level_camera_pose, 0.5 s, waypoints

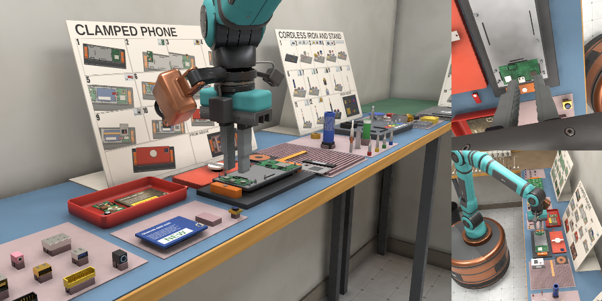R 17 188 672, 3 100 4, 77 1 -64, 19. Camera 248, 0 24 97, 100 1 0
R504547418503600504577501436019

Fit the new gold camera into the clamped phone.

R503550396500600501576501435013
